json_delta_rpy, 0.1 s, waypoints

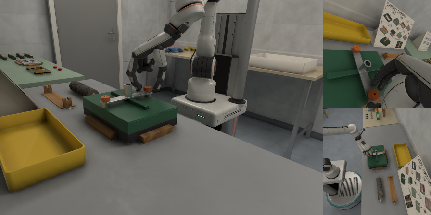R 520 94 936, -1 0 -100, 67 -75 -1, 42, tips 22 35 176, 34 98 178, 9 98 177, -14 57 93, -30 55 85. Camera 1016 686 1145, -65 -67 -35, -73 68 4

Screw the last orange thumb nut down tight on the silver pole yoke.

{"arm": {"position": {"x": -1.1, "y": -0.1, "z": 2.1}, "rotation": {"roll": 0.3, "pitch": -1.1, "yaw": 44.5}, "thumb": {"thumb_x": -0.1, "thumb_y": -0.1, "thumb_z": 0.0}, "index": {"index_x": 0.0, "index_y": -0.8, "index_z": -0.1}, "ring": {"ring_x": -0.1, "ring_y": 0.2, "ring_z": 0.2}, "little": {"little_x": 0.5, "little_y": 0.0, "little_z": 0.0}}}
